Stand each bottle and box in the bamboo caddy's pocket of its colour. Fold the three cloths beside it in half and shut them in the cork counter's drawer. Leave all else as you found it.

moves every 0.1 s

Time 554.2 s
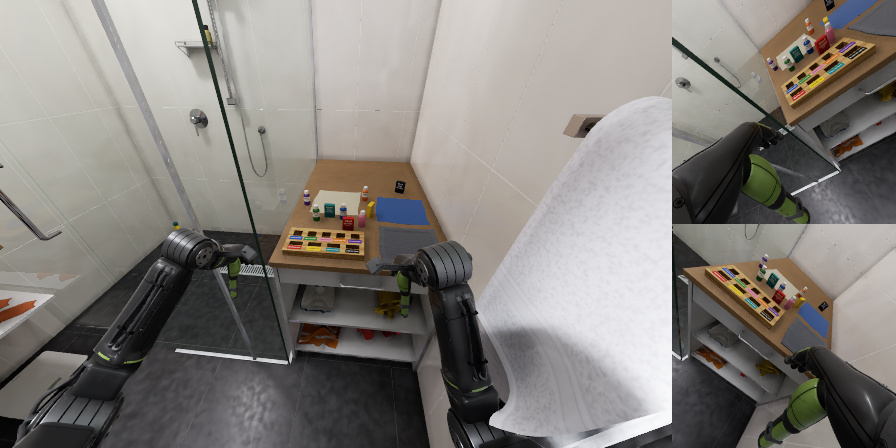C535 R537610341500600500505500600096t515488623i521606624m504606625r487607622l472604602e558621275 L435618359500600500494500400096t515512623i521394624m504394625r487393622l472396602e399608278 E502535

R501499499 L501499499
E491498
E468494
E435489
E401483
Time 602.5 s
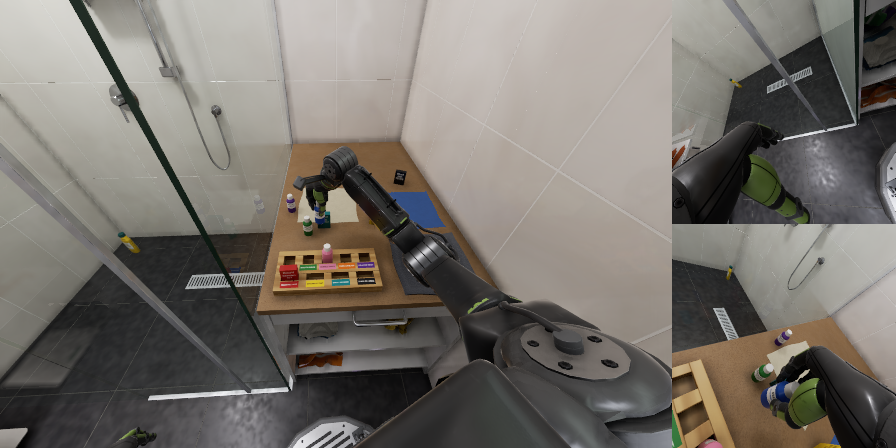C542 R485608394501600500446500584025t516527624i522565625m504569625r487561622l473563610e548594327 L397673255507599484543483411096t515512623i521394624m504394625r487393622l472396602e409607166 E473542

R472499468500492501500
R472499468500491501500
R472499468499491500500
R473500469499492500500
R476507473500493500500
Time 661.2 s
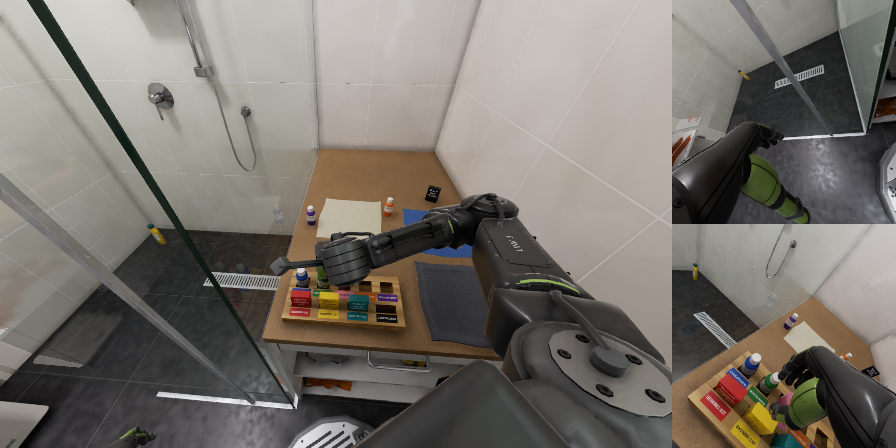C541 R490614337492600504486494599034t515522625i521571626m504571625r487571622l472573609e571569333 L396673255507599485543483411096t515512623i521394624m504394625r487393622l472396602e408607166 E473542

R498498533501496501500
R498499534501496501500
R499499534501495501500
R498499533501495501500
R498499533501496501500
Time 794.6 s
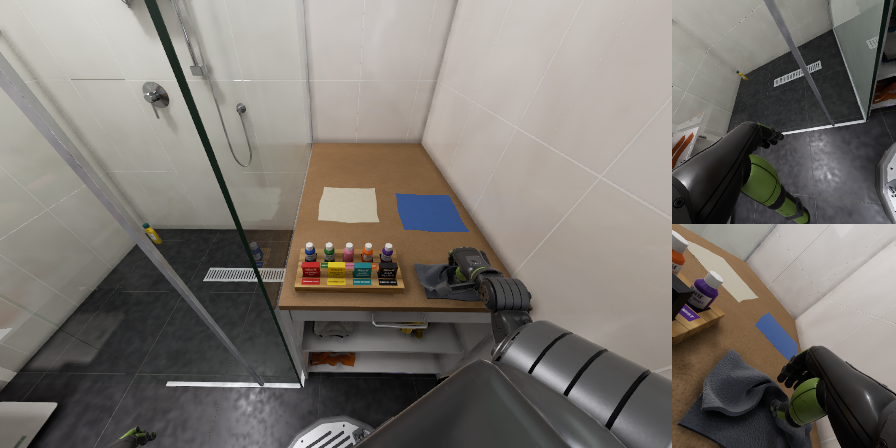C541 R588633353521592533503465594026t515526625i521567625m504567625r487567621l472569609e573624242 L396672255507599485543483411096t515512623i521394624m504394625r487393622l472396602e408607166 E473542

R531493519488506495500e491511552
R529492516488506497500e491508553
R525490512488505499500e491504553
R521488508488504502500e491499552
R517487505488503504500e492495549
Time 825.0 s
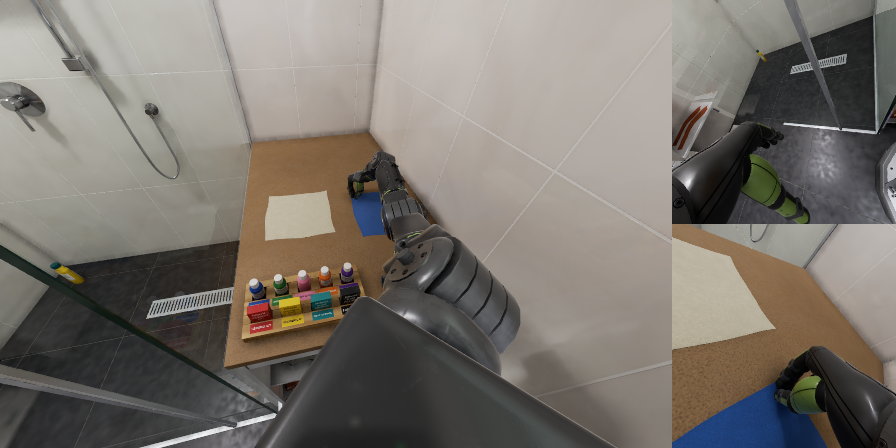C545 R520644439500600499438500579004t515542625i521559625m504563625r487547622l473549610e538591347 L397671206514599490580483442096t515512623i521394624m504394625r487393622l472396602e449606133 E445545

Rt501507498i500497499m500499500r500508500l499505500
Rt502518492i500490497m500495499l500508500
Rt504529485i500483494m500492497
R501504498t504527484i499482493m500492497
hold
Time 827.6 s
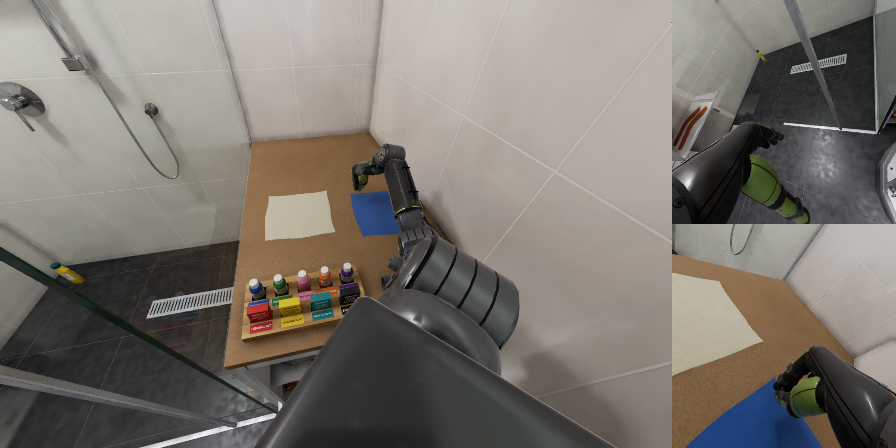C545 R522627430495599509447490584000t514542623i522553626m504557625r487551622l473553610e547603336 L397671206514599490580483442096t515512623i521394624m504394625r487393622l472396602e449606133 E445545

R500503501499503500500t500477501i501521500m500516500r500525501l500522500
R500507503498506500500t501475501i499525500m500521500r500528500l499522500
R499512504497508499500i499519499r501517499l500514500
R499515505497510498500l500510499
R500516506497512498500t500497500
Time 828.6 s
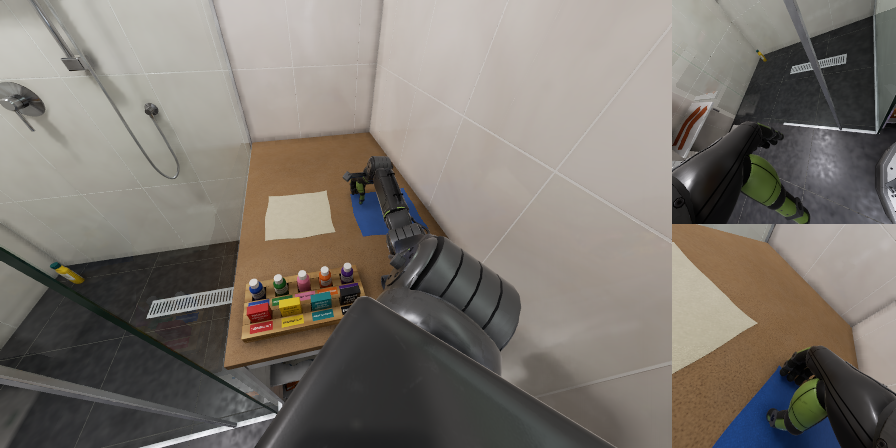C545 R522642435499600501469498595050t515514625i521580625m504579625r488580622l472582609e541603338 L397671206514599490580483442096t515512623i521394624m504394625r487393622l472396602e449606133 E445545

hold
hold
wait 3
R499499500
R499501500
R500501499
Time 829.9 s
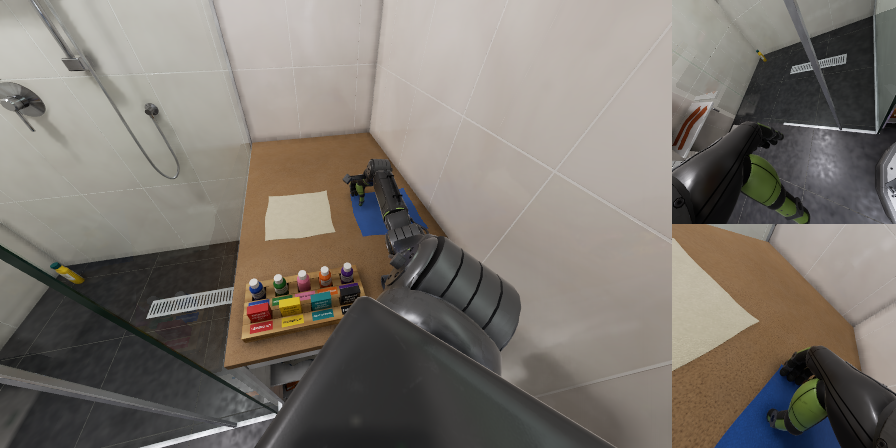C545 R522644435499600502468498595051t514514625i521580625m504579625r488580622l472582609e541603338 L397671206514599490580483442096t515512623i521394624m504394625r487393622l472396602e449606133 E445545

R500503499
R500504499t501501500
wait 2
Rt501505500i500495500m500495500r500495500l500494500
hold
Ri500495500m500495500r500495500l500494500
R500504499i500496500m500494500r500495500l501494500
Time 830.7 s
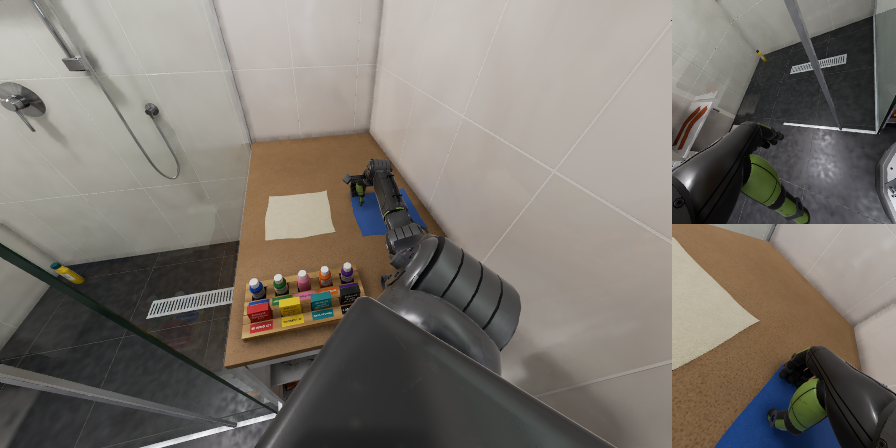C545 R522644435499600501468498595045t515515624i521574625m504575626r488574622l472575609e541603338 L397672206514599490580483442096t515512623i521394624m504394625r487393622l472396602e449606133 E445545

Rt500505500i500496500r500495500l501494500
Ri500496500m500494500r500495500l500495500
Rt500501500i500496501m500494500r500495500l500495500
Ri500496501m500494500r500495500l500495500
Ri500495500m500494500r500495500l500495500
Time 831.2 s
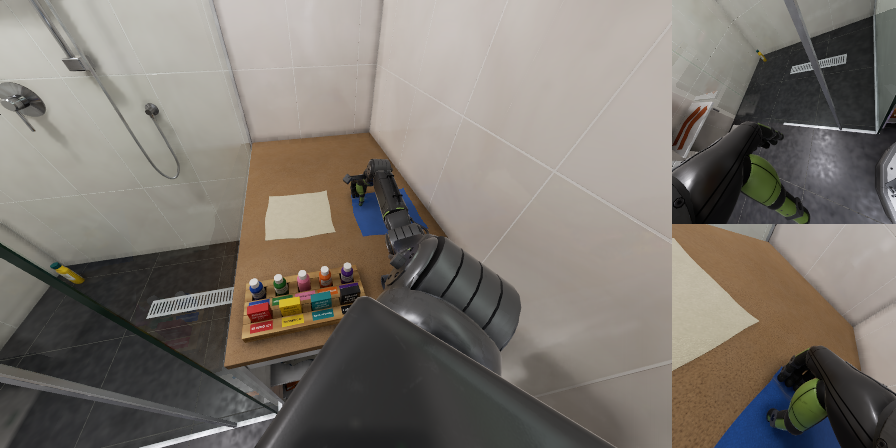C545 R522644435499600502468498595039t515514625i521568626m504568626r488566622l472566609e541603338 L397672206514599490580483442096t515512623i521394624m504394625r487393622l472396602e449606133 E445545

Ri500492499m500493499r499495500l500495500
Ri500493499m500498499r499495500l500495500
Ri500494500r500495500l500495500
Ri500496500r500495500l500495500
Ri500495500r500495500l500495500
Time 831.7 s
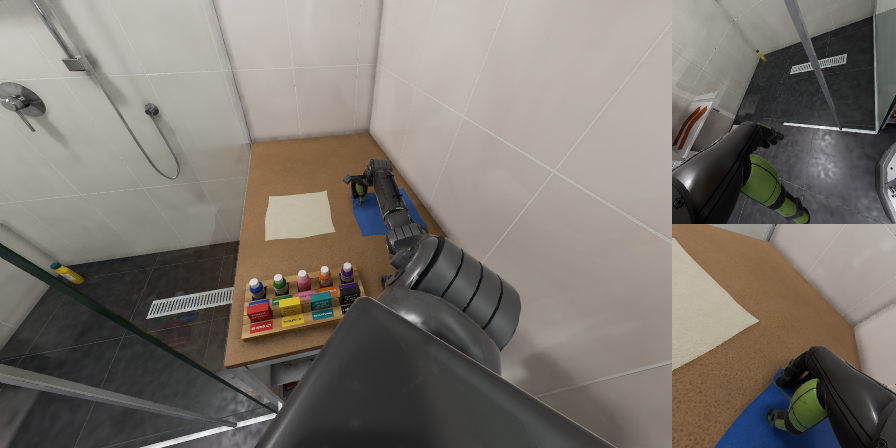C545 R522644435499600502468498595033t515515625i521560626m504566625r487558622l472559609e541603338 L397671206514599490580483442096t515512623i521394624m504394625r487393622l472396602e449606133 E445545

Ri500494500r500495500l500495500
Ri500494500r500495500l500495500
R500505498i500492499r500494500l500495500
Rt501513499i500493498m500498500r500500499l500502500
Rt502527495i499487495m501494499r500501500
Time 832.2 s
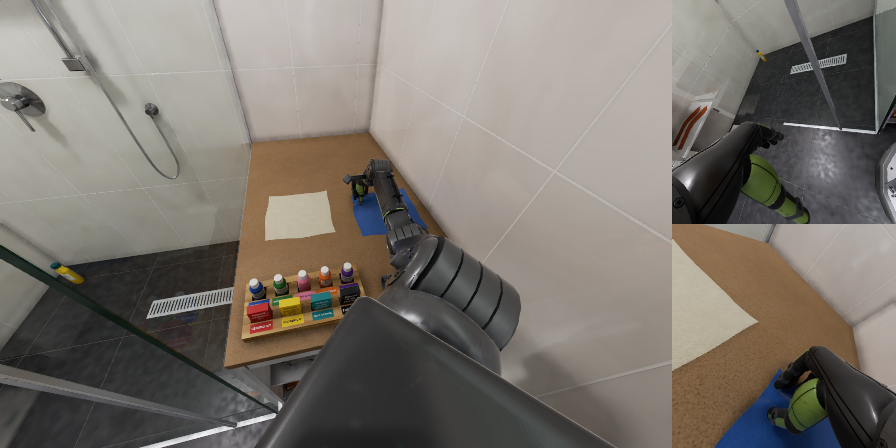C545 R522644435499600502468498595027t515518625i521554626m504565625r487552621l472554609e541603338 L397671206514599490580483442096t515512623i521394624m504394625r487393622l472396602e449606133 E445545

Rt503538489i498481491m501490497l501502500
Rt504537487i499484492m501490496r500499500l500499500
Rt503526490i500486494m500492498r500496500l500496500
R500503499t504525490i502484494m500495499l500496500
R500503498t504525490i500483493m500496500r500496500l500496500
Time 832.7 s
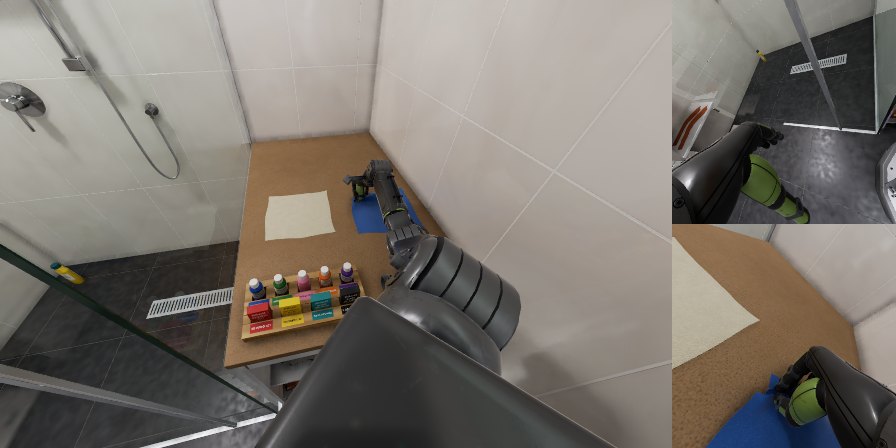C545 R522644435499600502468498595000t515535622i520548625m505553622r487550622l472552609e541603338 L397671206514599490580483442096t515512623i521394624m504394625r487393622l472396602e449606133 E445545

Rt504527488i498481491m500495499r500496500l501496500
R500504498t504528488m500494499
hold
Rt504529487m500494498
R499505497t504530487m500493497
R500505497
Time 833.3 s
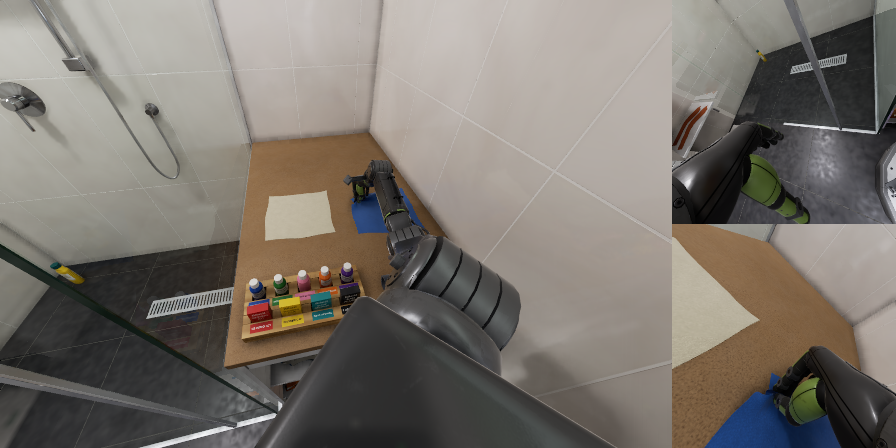C545 R522644435499600502468498595000t515535623i522547625m504552624r487547622l473548609e541604337 L397671206514599490580483442096t515512623i521394624m504394625r487393622l472396602e449606133 E445545

R500505497
R500505497
Rm501493497
R500505496
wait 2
R500505496t504530486
hold
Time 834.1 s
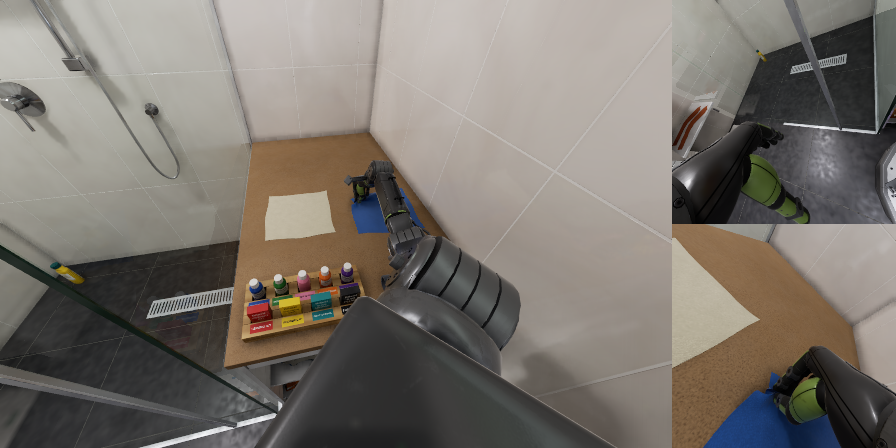C545 R523644434499600503468497595000t515536623i522548625m504552624r487547622l473548609e542604336 L397671206514599490580483442096t515512623i521394624m504394625r487393622l472396602e449606133 E445545

hold
Rm501492497
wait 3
R500497497500500500500
R500493494501500500500
R500486493502500501500
R500481491503500501500
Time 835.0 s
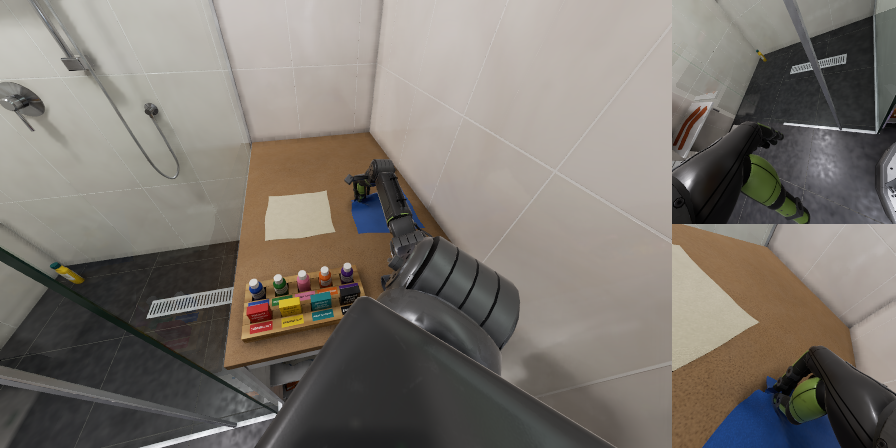C545 R523640432498600505468495595000t515536623i522548625m505551625r487547622l473548609e543606334 L397671206514599490580483442096t515512623i521394624m504394625r487393622l472396602e449606133 E445545

R500479488505500501500
R501481485506500502500
R501483483507500503500
R501485482507500503500
R501488485505500502500
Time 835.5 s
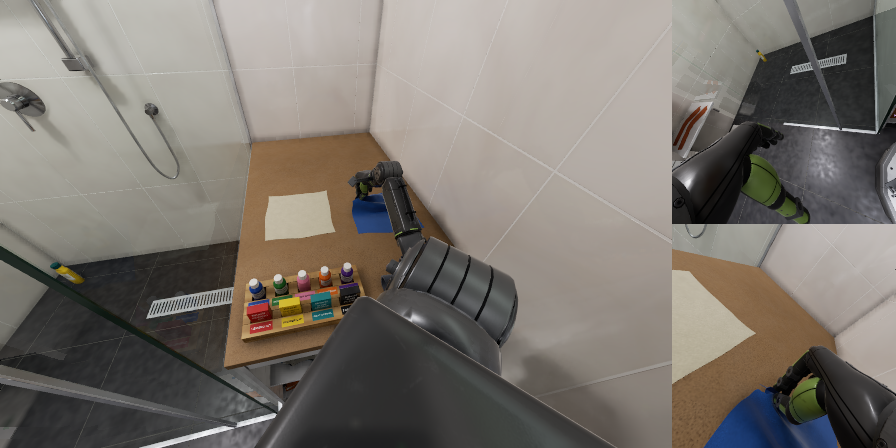C545 R523631424494598517469482593000t515536623i522548625m505551625r487547622l473548609e548612325 L397671206514599490580483442096t515512623i521394624m504394625r487393622l472396602e449606133 E445545

R501491490503500501500
R500495495
hold
R500500499500500500500
hold
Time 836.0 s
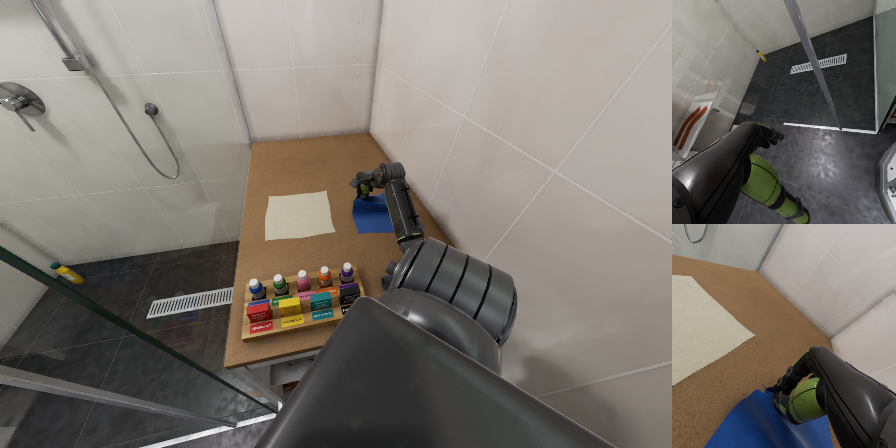C545 R523629422494598519469480593000t515536623i522548625m505551625r487547622l473548609e549614322 L397671206514599490580483442096t515512623i521394624m504394625r487393622l472396602e449606133 E445545

hold
hold
R499498495503500501500
R500498489506500503500
R502498482508499504500
R502497478510499505500
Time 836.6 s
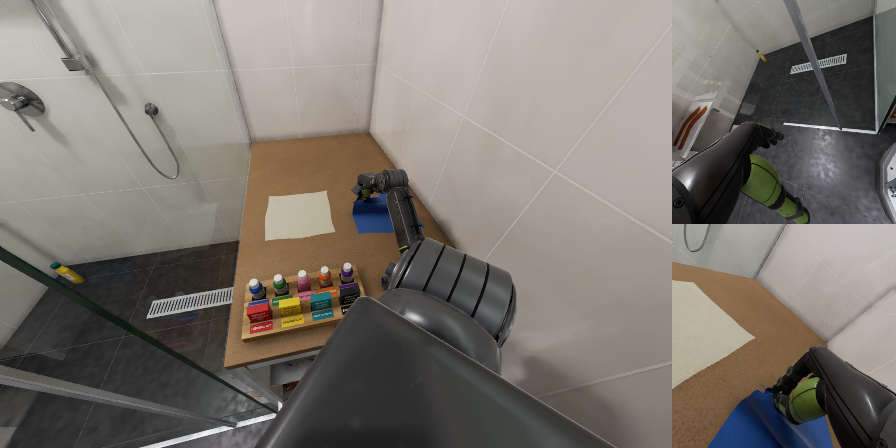C545 R524629418490596526470472591000t515536623i522548625m505551625r487547622l473548609e550618315 L397671206514599490580483442096t515512623i521394624m504394625r487393622l472396602e449606133 E445545

R502498477511499506500
R502502478511499506500
R503506480509499506500
R503510481508499506500
R502513481508499505500
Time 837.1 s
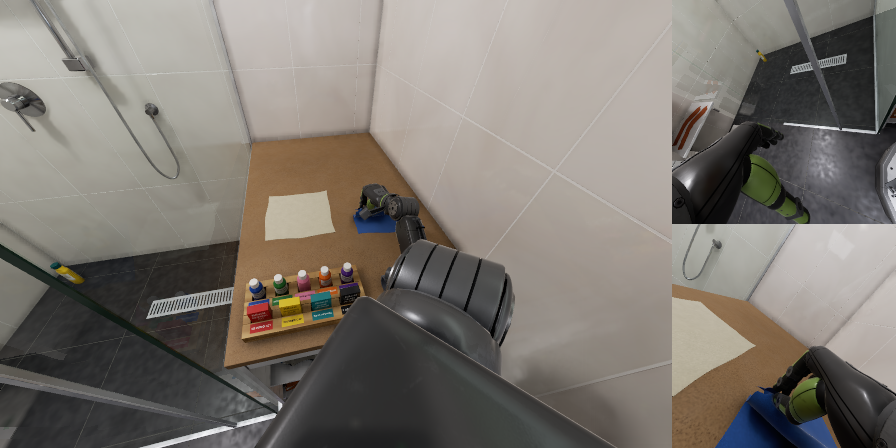C545 R525631407480588544472452583000t515536623i522548625m505551625r487547622l473548609e551625296 L397671206514599490580483442096t515512623i521394624m504394625r487393622l472396602e449606133 E445545

R502515482509498505500
R502515483509498505500
R502515483508499505500e517496472
R502512486506499505500e522492479
R502509491504499503500e520491488
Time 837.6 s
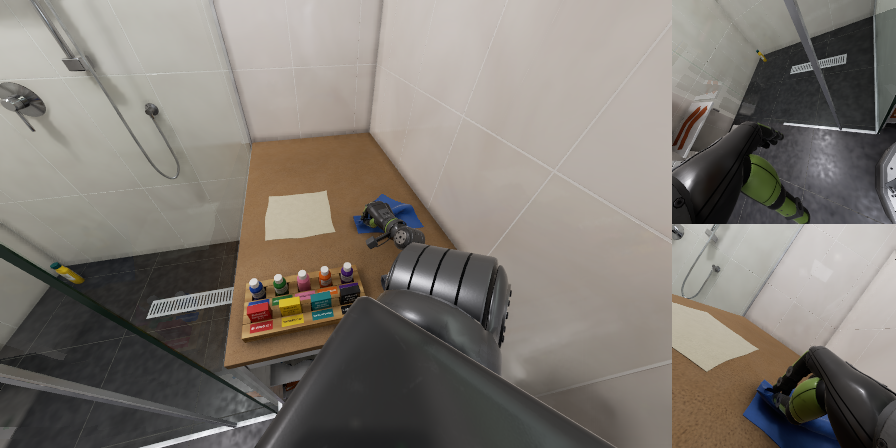C545 R526638398471578556476437574000t515536623i522548625m505551625r487547622l473548609e557624281 L397671206514599490580483442096t515512623i521394624m504394625r487393622l472396602e449606133 E445545

R500504496e512494495
R499501499e504498499
Re501500500
hold
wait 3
Rt504530487
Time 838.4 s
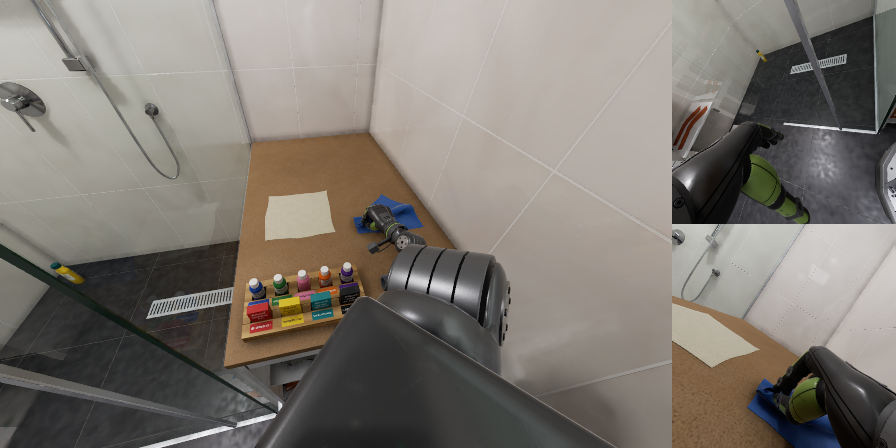C545 R526639397470576557476436573000t515536623i522548625m505551625r487547622l473548609e560623279 L397671206514599490580483442096t515512623i521394624m504394625r487393622l472396602e449606133 E445545

R500500499t503526490i497485493m500495497r500503500l499503500
R500500498t502512496i499499498m500503499r500511501l499507500
R500500497t500496500i500512501m499511500r500513500l498516501
R500500497t500491501i499515501m500512500r500514500l500515500
R500499497t500487502i499517500m500511501r501507499
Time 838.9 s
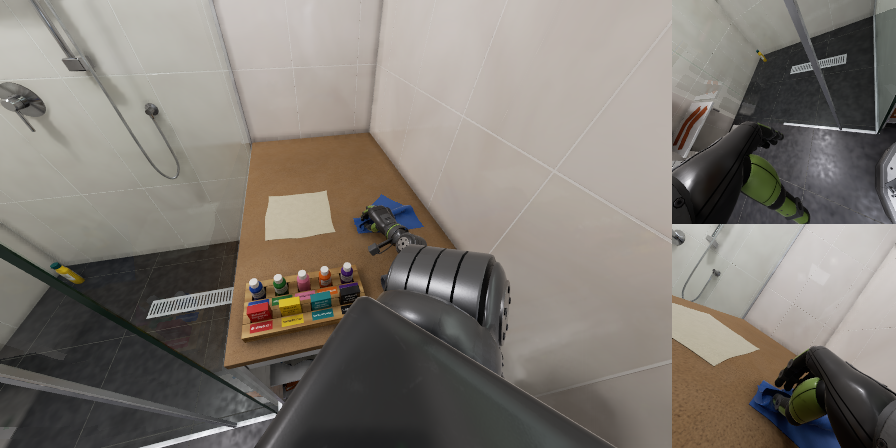C545 R526639396470576557476436573015t515532624i522561626m504563625r487562622l472564610e561623278 L397671206514599490580483442096t515512623i521394624m504394625r487393622l472396602e449606133 E445545

R500499497t500493501i499508499m500505500r500507500l501506499
Rm500501500r500504500
Ri500499500
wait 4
R499500501
hold
R499500501
hold
hold
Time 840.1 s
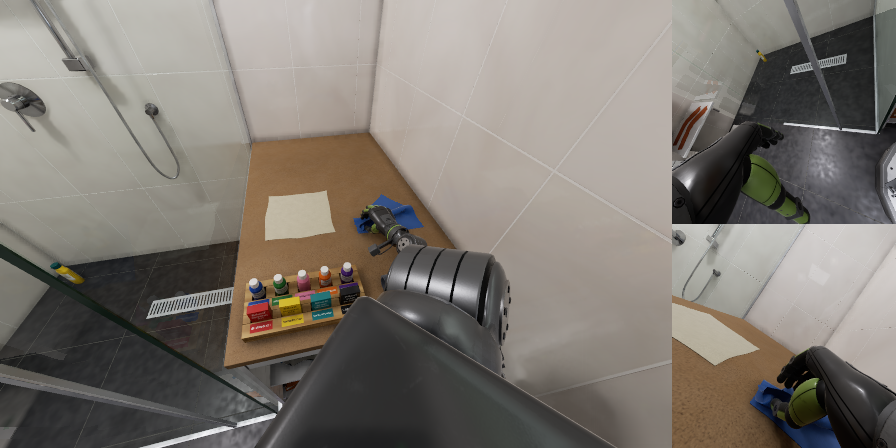C545 R526639395470576557476436573023t515527624i521566625m504566625r487566622l472568609e561622277 L397671206514599490580483442096t515512623i521394624m504394625r487393622l472396602e449606133 E445545

R501499496
R502497491498500500500
R502493487497500499500
R501489487495500498500
R502484491493500497500
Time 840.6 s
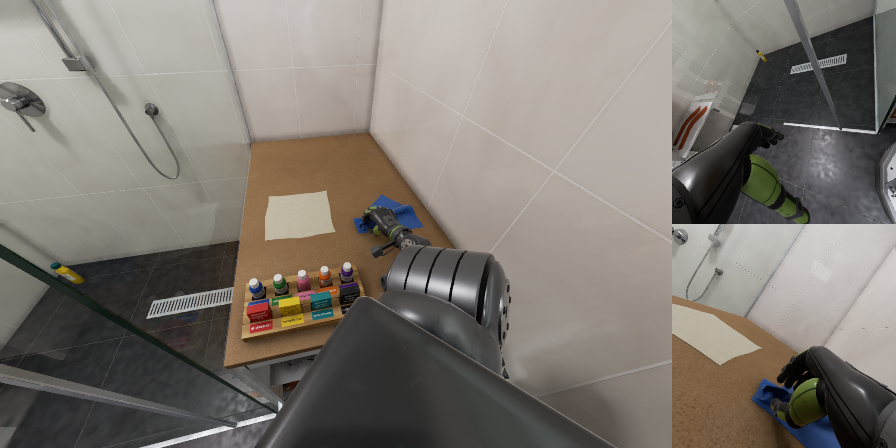C545 R527637390471579554475440576023t515527624i521566625m504566625r487566622l472568609e560623273 L397671206514599490580483442096t515512623i521394624m504394625r487393622l472396602e449606133 E445545

R502480496492501496500
R501483499492501496500
R500488500494501498500
R500493500
hold
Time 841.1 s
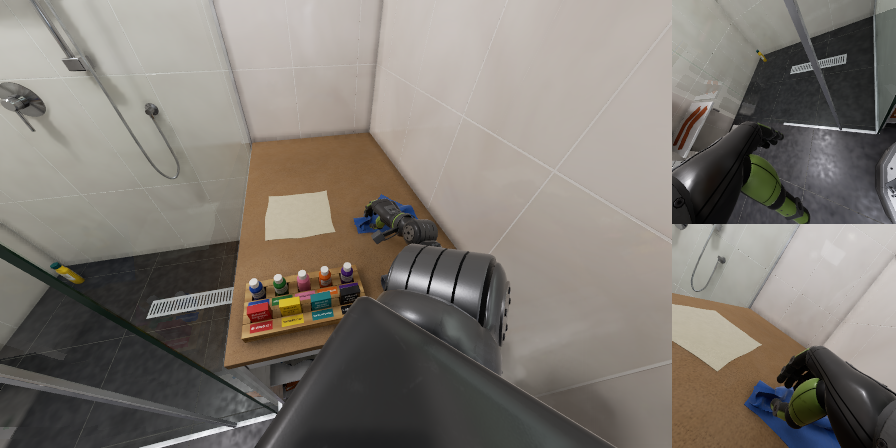C545 R528629388476586545474450582023t515527624i521566625m504566625r487566622l472568609e560623277 L397671206514599490580483442096t515512623i521394624m504394625r487393622l472396602e449606133 E445545

hold
R499500501500500499500
Re497501500
hold
hold
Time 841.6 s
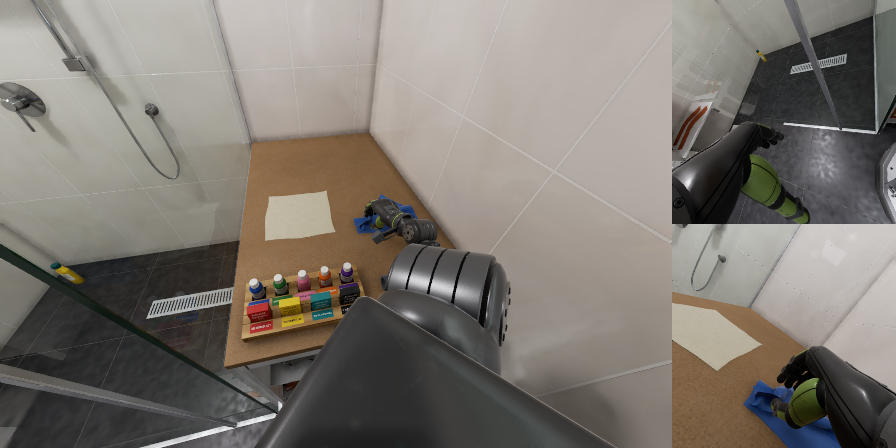C545 R528630389476586545473450582023t515527624i521566625m504566625r487566622l472568609e559624277 L397672206514599490580483442096t515512623i521394624m504394625r487393622l472396602e449606133 E445545

R504497507497501499500t500494500i500507500m500507500r500507500l500507500
R508494516495502497500t500487500i500513500m500514500r500513500l501511500
R512492524492502496500i500512500r500511500l501510500
R515491529490503495500r500507500l500507500
R517490532489504494500
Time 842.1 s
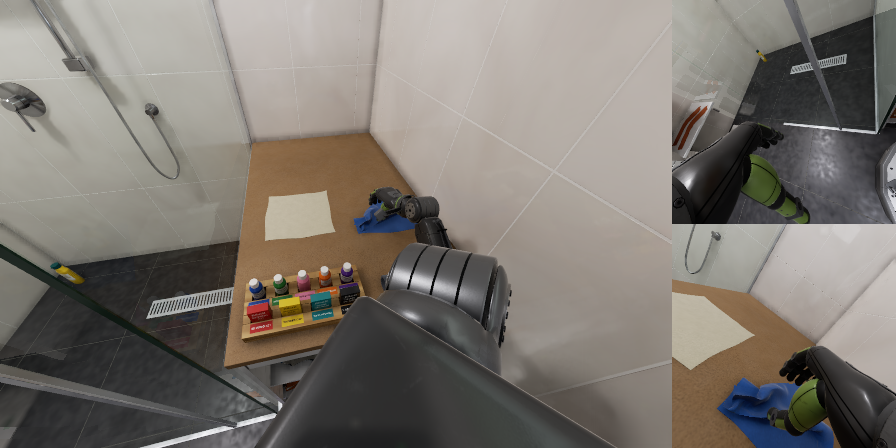C545 R535626399483593533474463589049t515515624i521579625m504579625r487579622l473581609e562621291 L397671206514599490580483442096t515512623i521394624m504394625r487393622l472396602e449606133 E445545

R517491531489504494500
R516494531491504495500
R516498531491504495500
R516501531492504495500
R516504532492504496500
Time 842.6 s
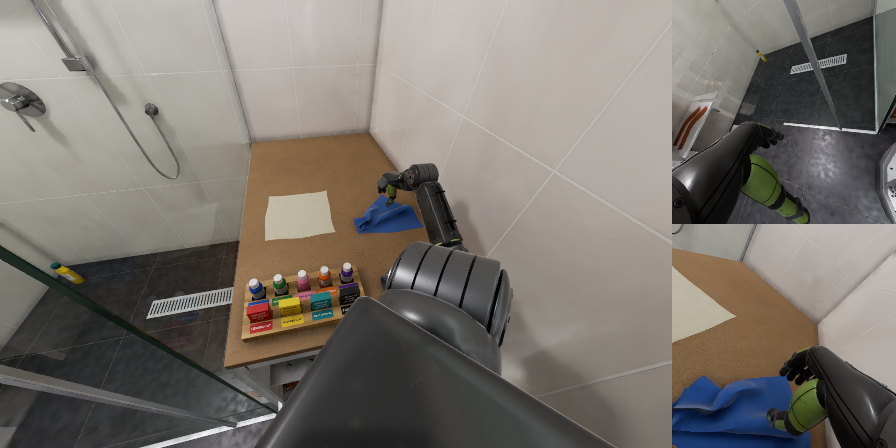C545 R545626416493598516478483596050t515515624i521579625m504580625r487580622l472582609e566610313 L397671206514599490580483442096t515512623i521394624m504394625r487393622l472396602e449606133 E445545

R515506532492504496500
R515505531493504496500
R512504524495503497500
R508502516497502498500
R503500507498502499500
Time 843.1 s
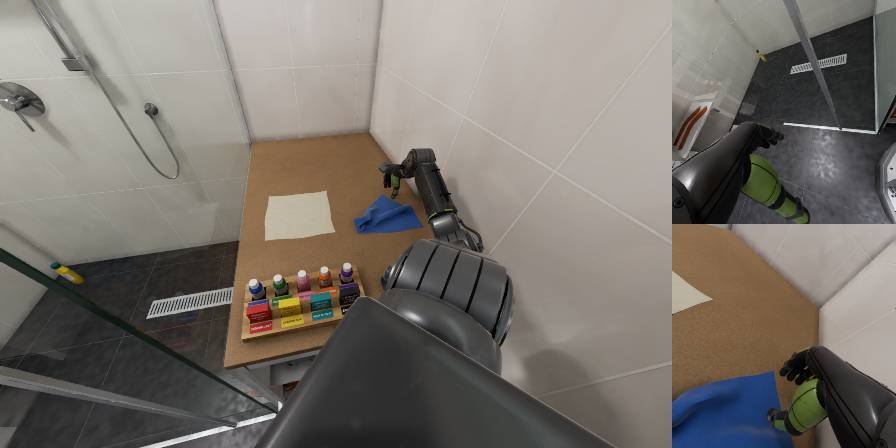C545 R552629428499600505483495598050t515515624i521579625m504580625r487580622l472582609e565599328 L397671206514599490580483442096t515512623i521394624m504394625r487393622l472396602e449606133 E445545

R500499501
hold
hold
hold
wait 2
R499498499
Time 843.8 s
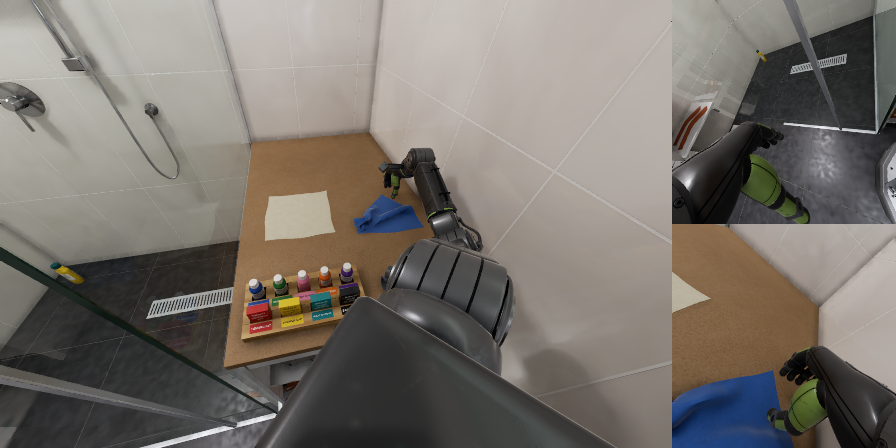C545 R552629428499600505484495599050t515515624i521579625m504580625r487580622l472582609e565599329 L397671206514599490580483442096t515512623i521394624m504394625r487393622l472396602e449606133 E445545

hold
hold
hold
R497503503500501500500t500504500i500498500r500496500l500496500
R495508506500502499500t501515498i500493499m500497499
R493513510499504499500t500504500i500498500m500499500
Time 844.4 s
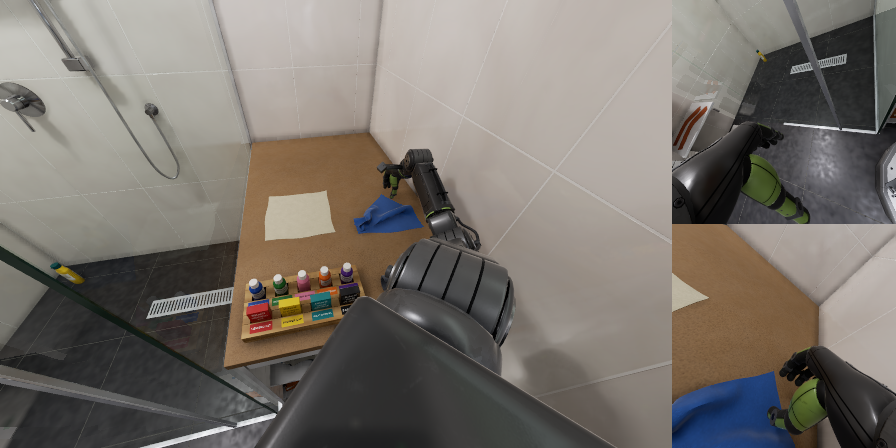C545 R552631429499600505486495599043t515520624i521577625m504579625r487577622l472579609e563599330 L397671206514599490580483442096t515512623i521394624m504394625r487393622l472396602e449606133 E445545

R492517512498505499500t501513498i500493499m500495500
R493519511499504499500t499495501i500500501m500497501
R494519509499503500500
R496515505
R498510502i500501500
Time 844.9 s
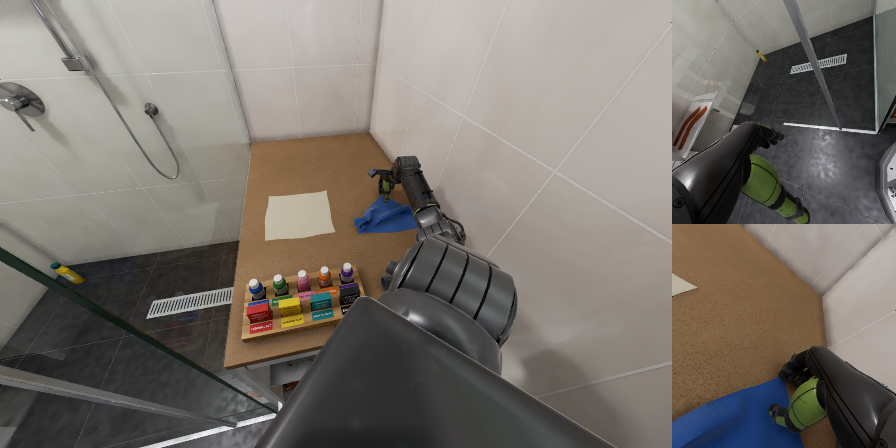C545 R549641435500600502492498600040t515520624i521575626m504575625r487576622l472578609e558598335 L397671206514599490580483442096t515512623i521394624m504394625r487393622l472396602e449606133 E445545

R500506500
hold
R499499499
hold
hold
